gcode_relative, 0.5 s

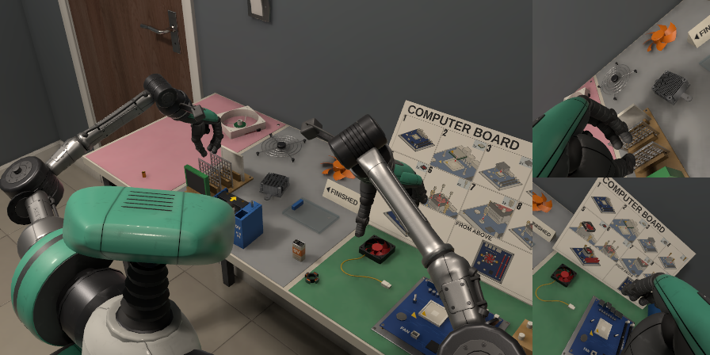R 501 -103 279, -1 0 -100, 100 0 -1, 96, tips 15 -12 123, 21 106 124, 4 106 125, -13 107 122, -28 104 102. L 570 446 139, -2 1 -100, -100 -2 1, 11, tips 16 -35 123, 24 -61 125, 6 -61 125, -10 -40 66, -22 -39 59. Base. Camera -165 -516 901, 57 59 -58, 70 -71 -3

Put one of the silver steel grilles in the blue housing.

T2 G91 G1 X7.5 Y17.2 Z-20.1 A-0.6 B-0.6 C0.0 S15.3
T2 M100 (thumb) -0.9 4.1 1.2
T2 M100 (index) -0.1 -1.6 1.0
T2 M100 (middle) 0.0 -1.4 1.0
T2 M100 (ring) 0.0 -0.4 1.0
